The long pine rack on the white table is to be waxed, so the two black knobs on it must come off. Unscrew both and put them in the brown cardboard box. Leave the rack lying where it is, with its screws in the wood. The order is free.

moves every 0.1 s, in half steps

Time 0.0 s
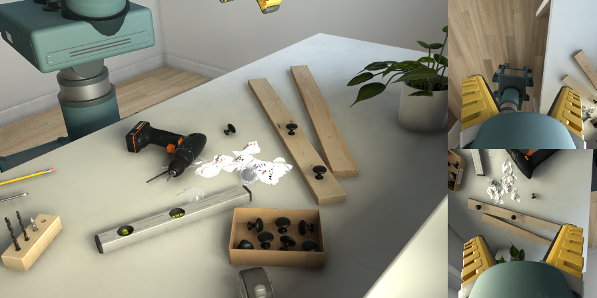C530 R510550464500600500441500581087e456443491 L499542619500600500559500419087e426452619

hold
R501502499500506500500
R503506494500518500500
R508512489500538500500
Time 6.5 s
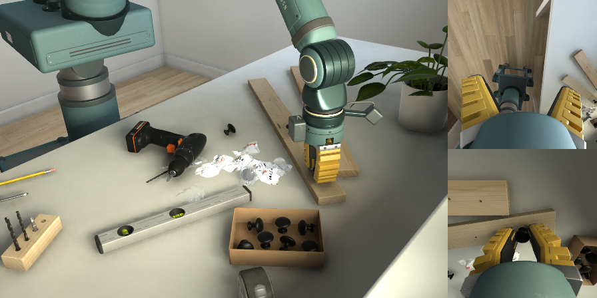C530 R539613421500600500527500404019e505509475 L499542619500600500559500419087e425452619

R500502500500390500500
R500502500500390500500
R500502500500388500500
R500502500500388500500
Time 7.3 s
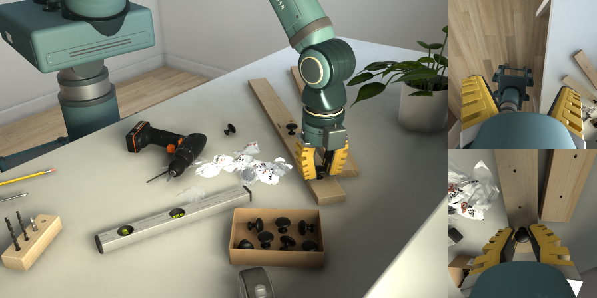C530 R539613421500600500594500533019e498506466 L499542619500600500559500419087e425452619

R500502500500390500500
R500502500500388500500
R500502500500388500500
R500502500500390500500
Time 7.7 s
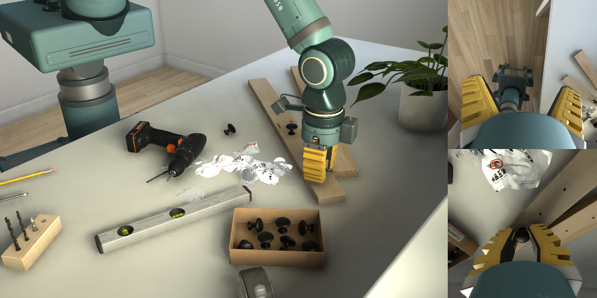C530 R539613421500600500539500592019e494506462 L499542619500600500559500419087e425452619

R500502500500392500500
R500502500500392500500
R500502500500390500500
R500502500500390500500e477508475
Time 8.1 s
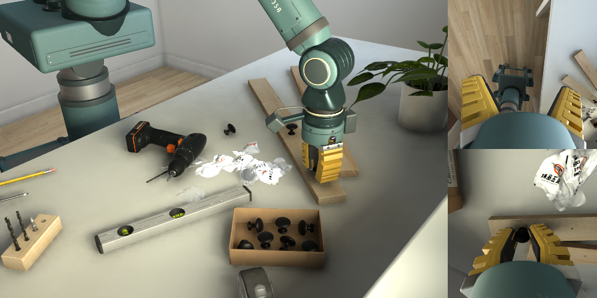C530 R539613421500600500470500595019e490506458 L499542619500600500559500419087e425452619

R500502500500390500500
R500502500500390500500
R500502500500392500500
R500502500500390500500
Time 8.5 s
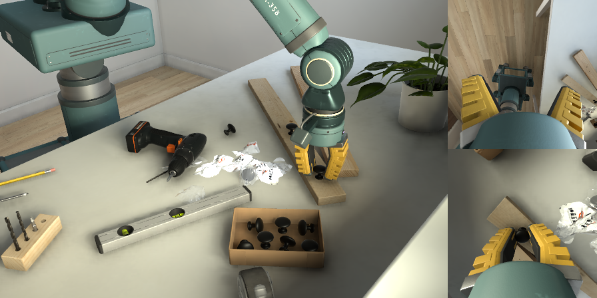C530 R539613421500600500406500534019e485507453 L499542619500600500559500419087e425452619

R500502500500390500500
R500502500500390500500
R500502500500390500500
R500502500500394500525
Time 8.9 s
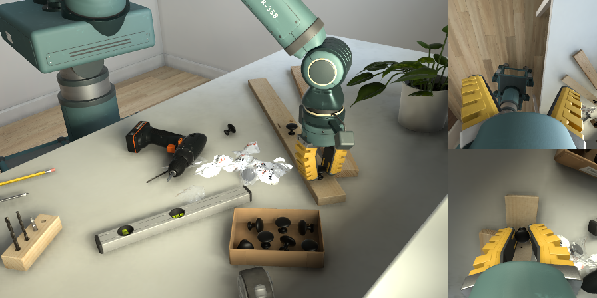C530 R539613421500600500411500455018e482509450 L499542619500600500559500419087e426452619

R500502500500422500500
R500502500500454500500
R500502500500478500500
hold
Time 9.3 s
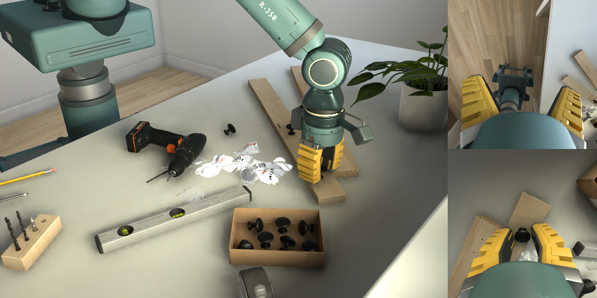C530 R539613421500600500429500430029e480510448 L499542619500600500559500419087e425452619

hold
hold
hold
hold
R500500500500546500500
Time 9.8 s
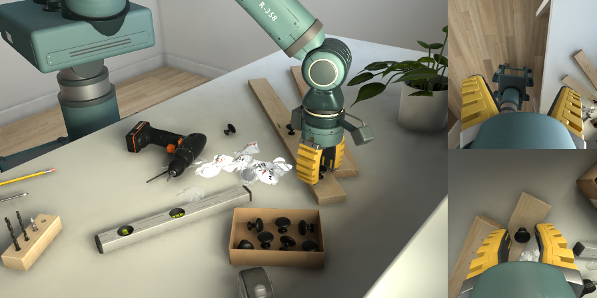C530 R539613421500600500429500430041e480510448 L499542619500600500559500419087e425452619

R500500500500592500500
R500500500500610500500
R500500500500612500500
R500500500500612500500
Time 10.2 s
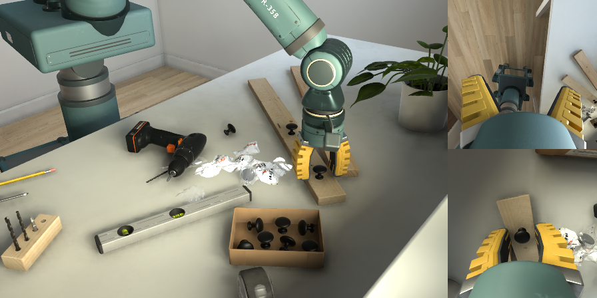C530 R539613420500600500400500497041e484508451 L499542619500600500559500419087e425452619

R500500500500612500500
R500498500500612500500
R501498501500614500500e514494514
R500500500500612500500
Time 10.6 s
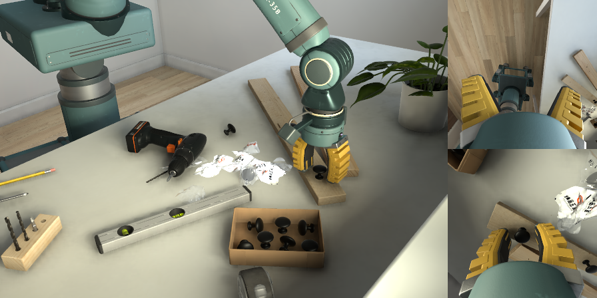C530 R539613421500600500432500573041e487507455 L499542619500600500559500419087e425452619

R499502499500610500500
R500500500500612500500
R500500500500610500500
R500500500500614500500
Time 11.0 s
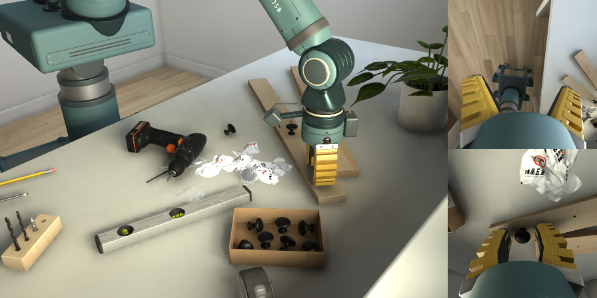C530 R539613420500600500507500600041e491506459 L499542619500600500559500419087e425452619

R501500501500612500500
R501500501500612500500
R500500500500612500500
R499500499500614500500
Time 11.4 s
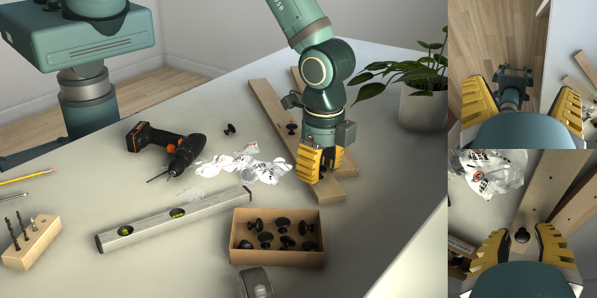C530 R539613421500600500579500562041e496506464 L499542619500600500559500419087e425452619

R500500500500612500500
R500500500500610500500
R500500500500614500500
R500500500500614500500
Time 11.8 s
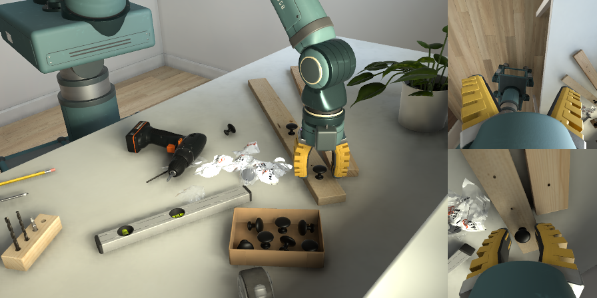C530 R539613420500600500598500482041e500507468 L499542619500600500559500419087e425452619

R500500500500610500500
R500500500500614500500
R500500500500612500500
R500500500500610500500
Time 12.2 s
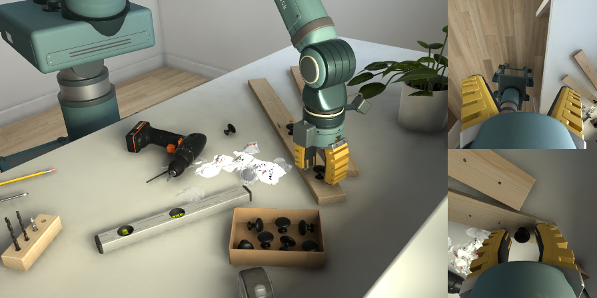C530 R539613420500600500553500415041e503508473 L499542619500600500559500419087e425452619

R500500500500612500500
R501500501500612500500
R500500500500614500500
R500500500500614500500
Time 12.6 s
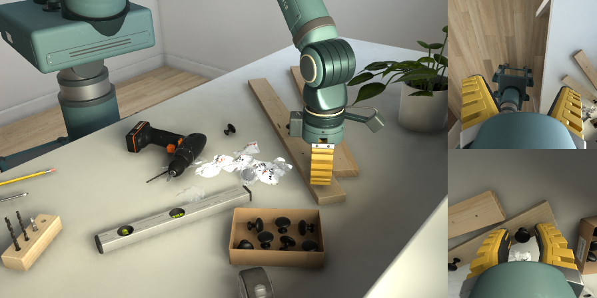C530 R539613420500600500473500404041e506511477 L499542619500600500559500419087e425452619

R499500501500606500476
R500500500500580500500
R500500500500548500500
R500500500500522500500
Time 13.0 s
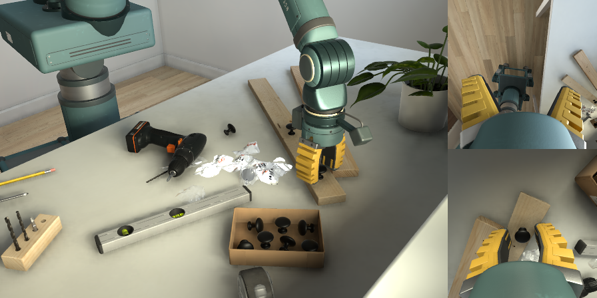C530 R539613421500600500424500435037e508513480 L499542619500600500559500419087e425452619

hold
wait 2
R500500500500500500496
hold
hold
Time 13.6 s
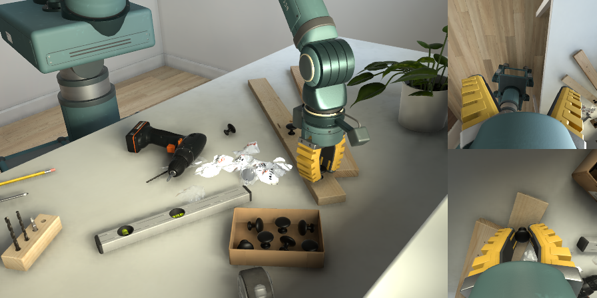C530 R539613420500600500422500438021e508513480 L499542619500600500559500419087e425452619

R500500500500454500500
R500500500500406500500
R500500500500390500500
R500500500500390500500
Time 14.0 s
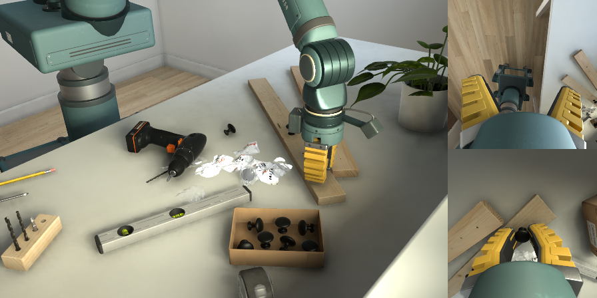C530 R539613421500600500465500406021e507511478 L499542619500600500559500419087e425452619

R500500500500388500500
R500500500500388500500
R500500500500388500500
R500500500500388500500
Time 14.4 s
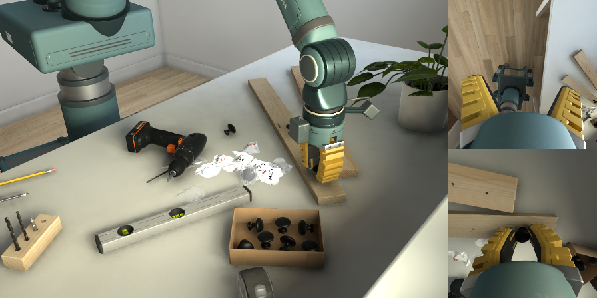C530 R539613421500600500545500411021e504508474 L499542619500600500559500419087e425452619

R500500500500386500500
R500500500500388500500
R500500500500388500500e479490473
R500500500500386500500
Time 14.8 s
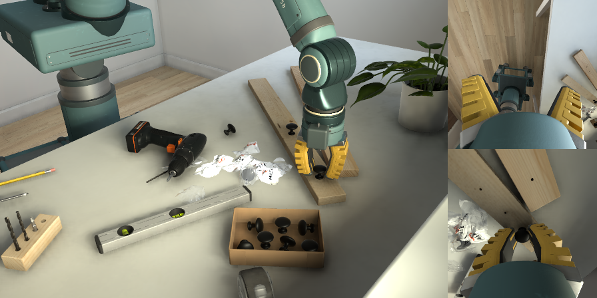C530 R539613421500600500594500465021e500506469 L499542619500600500559500419087e425452619

R499500499501388501500
R500500500500386500500
R500500500500388500500
R500500500500388500500
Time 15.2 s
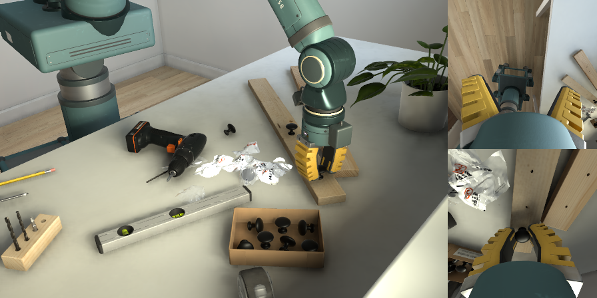C530 R539613421500600500583500555021e496505464 L499542619500600500559500419087e426452619

R500500500500390500500
R500500500500388500500
R500500500500386500500
R500500500501388501500
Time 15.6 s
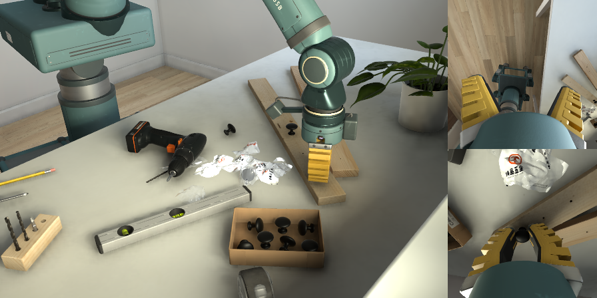C530 R539613421500600500516500599021e492505460 L499542619500600500559500419087e426452619

R500500500500386500500
R500500500500388500500
R500500500500390500500
R500500500500390500500
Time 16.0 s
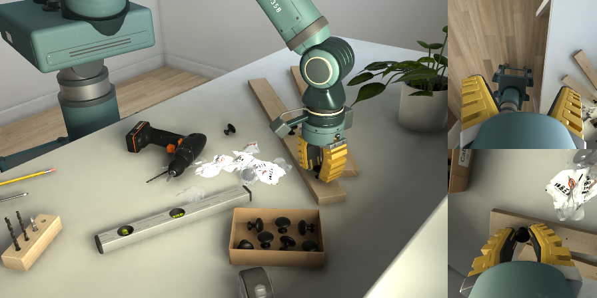C530 R539613421500600500437500578021e488506456 L499542619500600500559500419087e426452619

R500500500500388500500
R500502500500388500500
R500500500500388500500
R500500500500390500500
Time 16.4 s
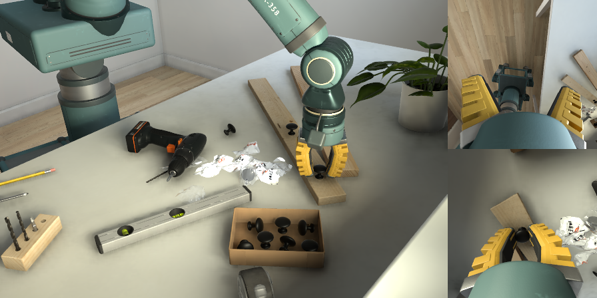C530 R539613421500600500400500505021e484508452 L499542619500600500559500419087e426452619

R500500500500390500500
R500500500500394500519
R500500500500422500500
R500500500500454500500
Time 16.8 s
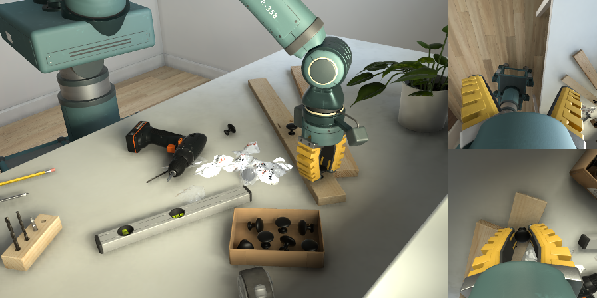C530 R539613421500600500422500437023e481510449 L499542619500600500559500419087e426452619

R500500500500478500500
hold
hold
hold
hold
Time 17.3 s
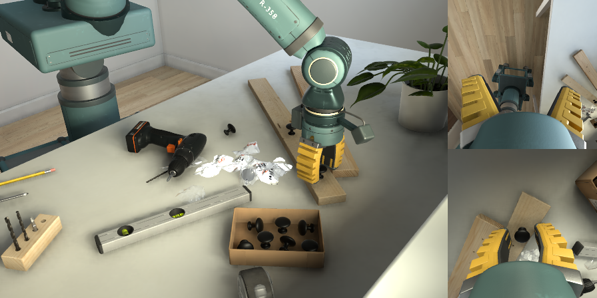C530 R539613421500600500429500430040e480510449 L499542619500600500559500419087e426452619

R500500500500546500500e500500500
R500500500500592500500
R500500500500610500500
R500500500500610500500
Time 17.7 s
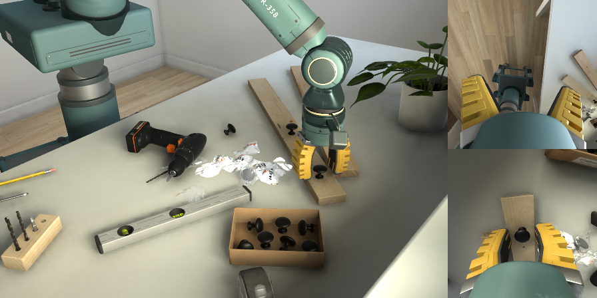C530 R539613421500600500403500476040e482509450 L499542619500600500559500419087e426452619

R500500500500614500500
R500500500500612500500
R500500500500612500500
R500500500500612500500
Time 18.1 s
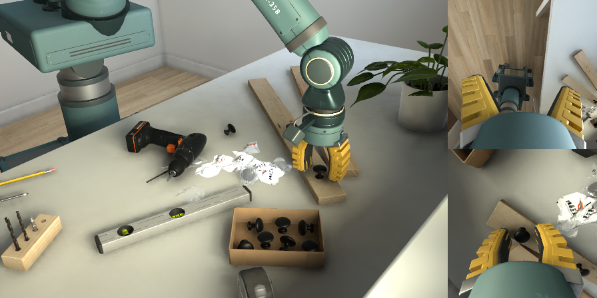C530 R539613421500600500418500557040e486507454 L499542619500600500559500419087e426452619

R500500500500610500500
R500500500500612500500
R500500500500612500500
R500500500500614500500
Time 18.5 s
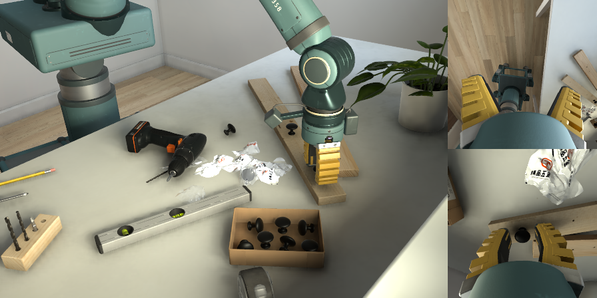C530 R539613420500600500497500600040e490506458 L499542619500600500559500419087e426452619

R500500500500610500500
R500500500500610500500
R500500500500614500500
R500500500500614500500
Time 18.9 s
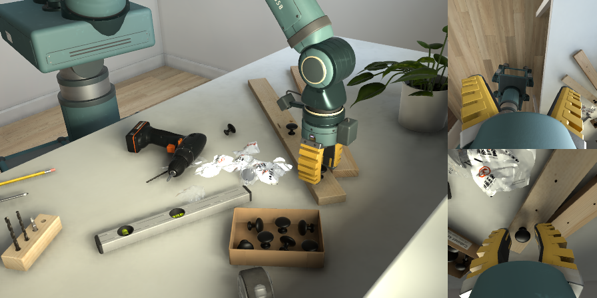C530 R539613420500600500572500569040e494505462 L499542619500600500559500419087e426452619

R500500500500612500500
R500502500500612500500
R499502501500612500500
R500500500500614500500
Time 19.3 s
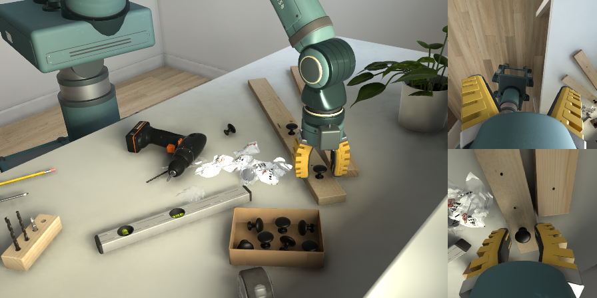C530 R539613421500600500600500493040e499506467 L499542619500600500559500419087e426452619

R500498500500612500500
R500500500500612500500
R500500500500612500500
R500500500500612500500
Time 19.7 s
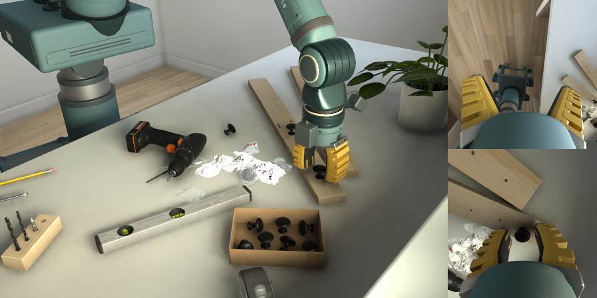C530 R539613420500600500562500422040e502508472 L499542619500600500559500419087e426452619

R500500500500612500500
R500500500500612500500
R500502500500612500500
R501500501500610500500
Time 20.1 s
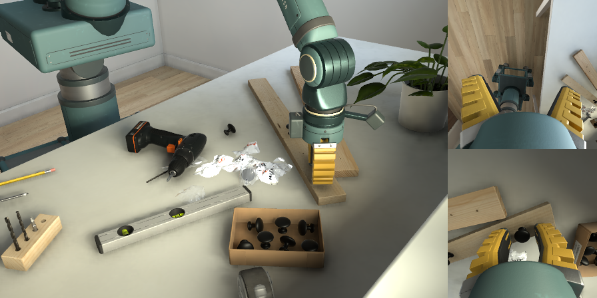C530 R539613420500600500494500400040e506510476 L499542619500600500559500419087e426452619

R500500500500614500500
R500500500500608500477
R500500500500578500500
R500500500500548500500
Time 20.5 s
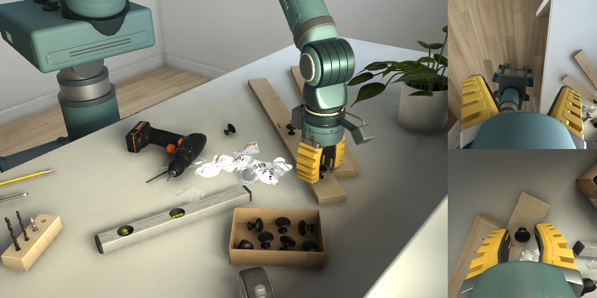C530 R539613420500600500428500431040e508512480 L499542619500600500559500419087e426452619

R500500500500522500500
R500500500
hold
hold
R500502500500498500496
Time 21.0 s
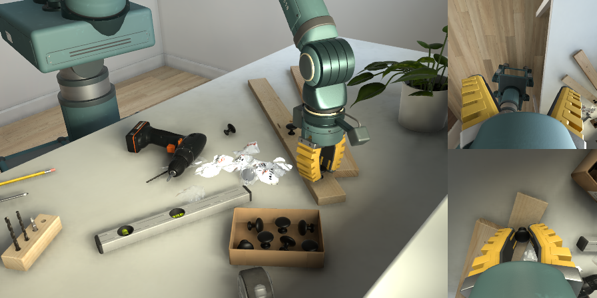C530 R539613420500600500422500438021e508513480 L499542619500600500559500419087e426452619

hold
hold
R500502500500454500500
R500502500500408500500
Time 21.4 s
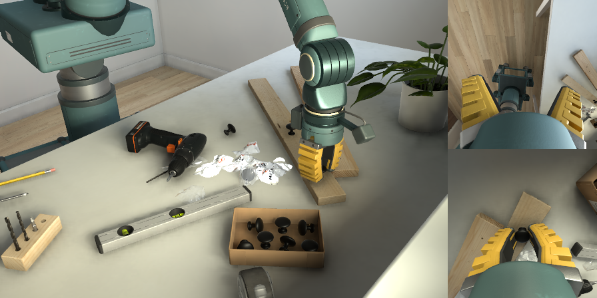C530 R539613420500600500439500421021e508512480 L499542619500600500559500419087e426452619

R500502500500390500500
R500502500500390500500
R500500500500386500500
R500500500500386500500
